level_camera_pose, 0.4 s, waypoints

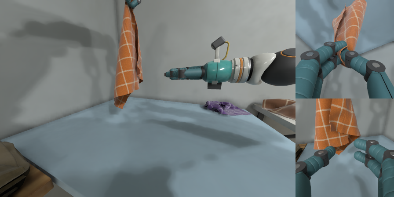R 80 7 331, -86 6 51, 51 0 86, 30, tips 0 -24 146, 12 23 146, -12 23 147. L -56 -211 379, -7 98 18, -84 4 -55, 0, tips 0 -3 143, 12 -5 147, -12 -3 146. Base. Head -5 15. Camera 188, 0 26 97, 100 0 0
R520502333414506551551500586030t500500500i500500500m500500500 L486447345493598518416504445000t500500500i500500500m500500500 B500500500 E500500

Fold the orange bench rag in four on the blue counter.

R520502333416506554554500584029t500501500 L486447345495598518423507436000t500477483i500524486m500521487
